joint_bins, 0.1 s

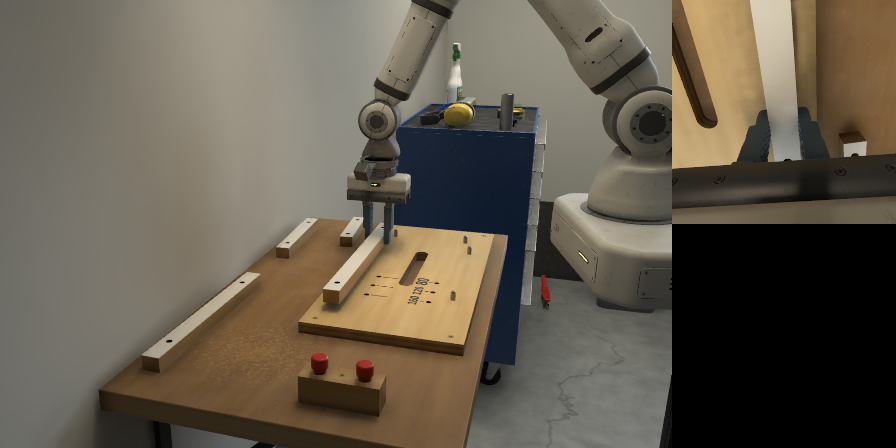R joints 9 34 122 1 24 -85, 496 -71 45, 0 0 -100, 96 -26 0, 25. Torso joints 592. Base. Camera 520 1109 439, 5 -95 -30, -100 -5 0

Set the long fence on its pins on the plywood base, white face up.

128 130 128 128 126 128 0 128 128 128 128
